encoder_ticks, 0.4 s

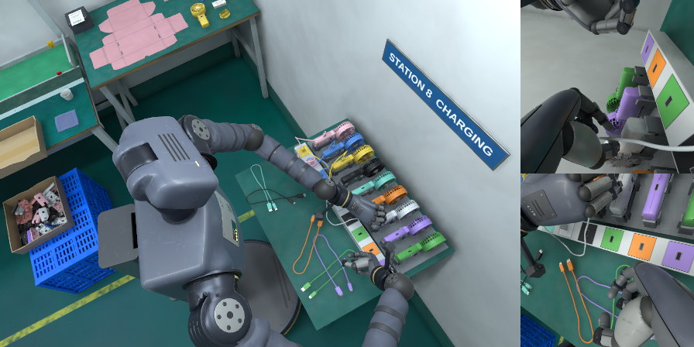R joints 54 43 -82 86 106 -62 35, 414 -101 110, -77 46 -44, 61 34 -71, 11, tips 17 28 107, 17 66 108, 6 43 74, -10 40 66, -22 39 60. L joints 30 26 -65 88 -19 -17 16, 582 1 90, 76 -6 -65, -22 91 -35, 7, tips 15 -31 124, 16 -62 125, 6 -44 74, -10 -40 66, -22 -39 60. Torso joints 814. Base. Camera 234 -307 1224, -1 47 -88, 96 -25 -14
2663,2533,1116,3024,3250,1339,2441,11,17,28,107,17,66,108,6,43,74,-10,40,66,-22,39,60,2392,2342,1309,3045,1834,1856,2228,7,15,-31,124,16,-62,125,6,-44,74,-10,-40,66,-22,-39,60,814,0,0,2048

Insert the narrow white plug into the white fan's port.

2663,2534,1116,3025,3250,1339,2442,12,17,29,107,18,66,107,6,44,74,-10,41,65,-21,39,60,2379,2342,1326,3042,1822,1877,2235,6,15,-31,124,15,-62,125,6,-44,74,-10,-40,66,-21,-39,59,814,0,0,2048
